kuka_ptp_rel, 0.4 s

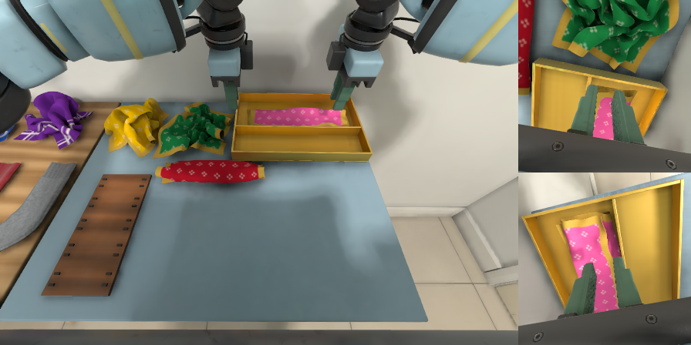R joints 136 29 -90 79 92 -92 -40, 636 -166 89, 10 0 -100, -100 0 -10, 22. L joints 134 13 -87 70 90 -93 -32, 633 56 92, 10 0 -99, 99 1 10, 18. Torso joints 225. Base. Head 0 54. Camera 242 1 372, 58 0 -81, 0 -100 0

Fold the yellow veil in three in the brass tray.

R: PTP_REL {A1 -0.04, A2 0.17, A3 0.02, A4 0.08, A5 0.01, A6 0.06, A7 -0.09}
L: PTP_REL {A1 0.03, A2 -0.20, A3 -0.03, A4 -0.16, A5 -0.01, A6 -0.04, A7 0.03}
SET_base({forward 0.0, left 27.9, turn_left 0.00})
